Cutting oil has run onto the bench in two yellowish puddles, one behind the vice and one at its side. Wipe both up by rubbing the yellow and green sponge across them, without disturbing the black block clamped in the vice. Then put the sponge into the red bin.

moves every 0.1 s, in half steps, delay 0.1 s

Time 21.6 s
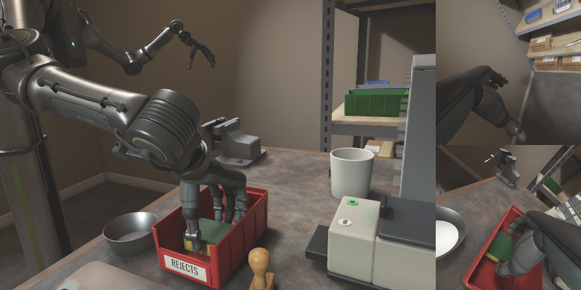C517 R494579373500600500547500588079t517507648i525604649m505603649r485604645l468603631e416503388 L483518695500600500402500478114t518513647i525376648m505376649r485375645l467377622e384507693

R497392502
R497384502
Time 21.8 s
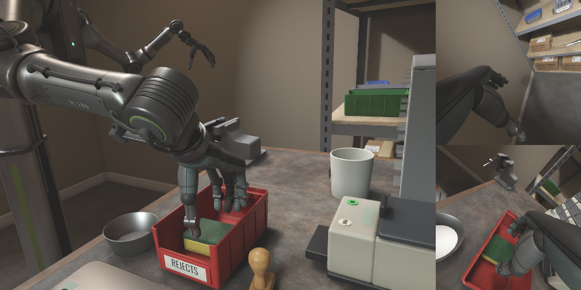C517 R494567373500600500547500588079t517507648i525604649m505603649r485604645l468603631e413498384 L483518695500600500402500478114t518513647i525376648m505376649r485375645l467377622e384507693

R497382502
R498386504
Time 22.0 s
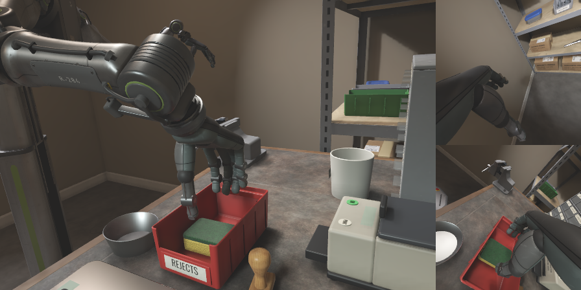C517 R494560373500600500547500588079t517507648i525604649m505603649r485604645l468603631e410492381 L483518695500600500402500478114t518513647i525376648m505376649r485375645l467377622e384507693

R497406502
R497430502
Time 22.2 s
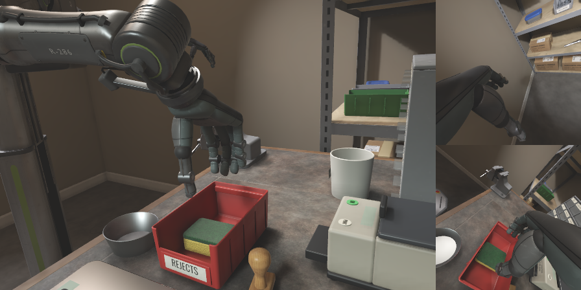C517 R494550373500600500547500588079t517507648i525604649m505604649r485604645l468603631e408486378 L483518695500600500402500478114t518513647i525376648m505376649r485375645l467377622e384507693

R497458502
hold
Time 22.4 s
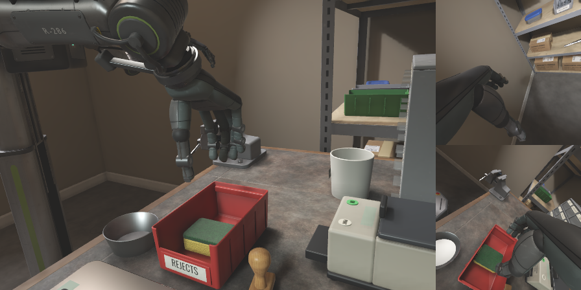C517 R493547373500600500547500588079t517507648i525604649m505603649r485604645l468603631e408483377 L483518695500600500402500478114t518513647i525376648m505376649r485375645l467377622e384507693

hold
hold
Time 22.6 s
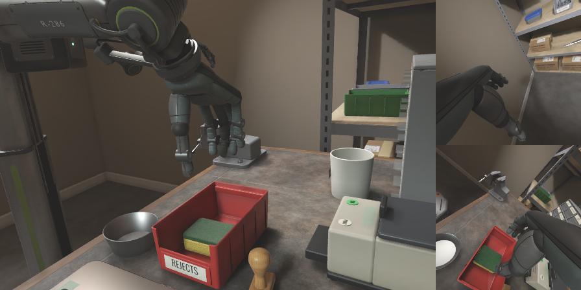C517 R494546373500600500547500588079t517507648i525604649m505603649r485604645l468603631e408482377 L483518695500600500402500478114t518513647i525376648m505376649r485375645l467377622e384507693

hold
hold
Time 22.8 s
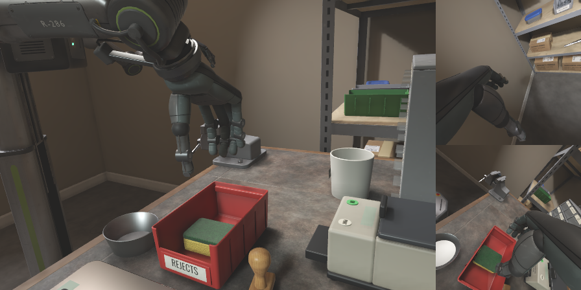C517 R494546373500600500547500588079t517507648i525604649m505603649r485604645l468603631e408482377 L483518695500600500402500478114t518513647i525376648m505376649r485375645l467377622e384507693

hold
hold
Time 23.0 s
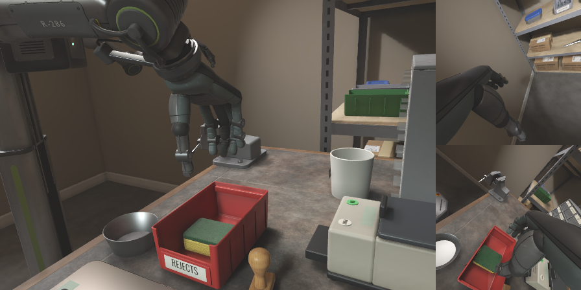C517 R494546373500600500547500588079t517507648i525604649m505604649r485604645l468603631e408482377 L483518695500600500402500478114t518513647i525376648m505376649r485375645l467377622e384507693

hold
hold
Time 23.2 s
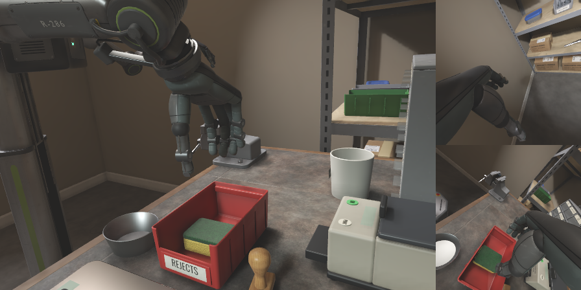C517 R494546373500600500547500588079t517507648i525604649m505603649r485604645l468603631e408482377 L483518695500600500402500478114t518513647i525376648m505376649r485375645l467377622e384507693

hold
hold
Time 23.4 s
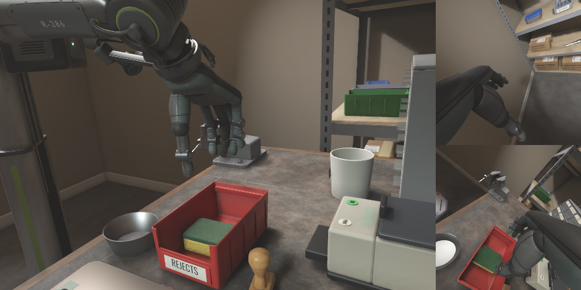C517 R494546373500600500547500588079t517507648i525604649m505603649r485604645l468603631e408482377 L483518695500600500402500478114t518513647i525376648m505376649r485375645l467377622e384507693

hold
hold
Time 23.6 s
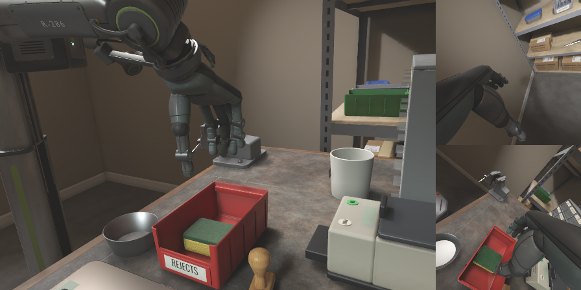C517 R494546373500600500547500588079t517507648i525604649m505603649r485604645l468603631e408482377 L483518695500600500402500478114t518513647i525376648m505376649r485375645l467377622e384507693

hold
hold
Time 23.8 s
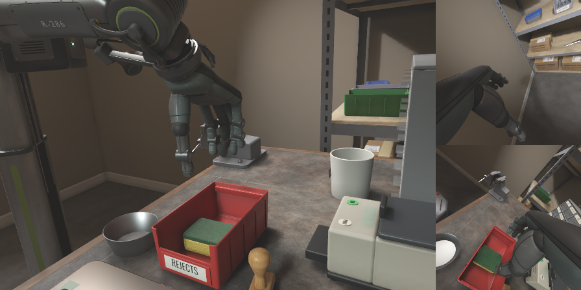C517 R494546373500600500547500588079t517507648i525604649m505603649r485604645l468603631e408482377 L483518695500600500402500478114t518513647i525376648m505376649r485375645l467377622e384507693

done
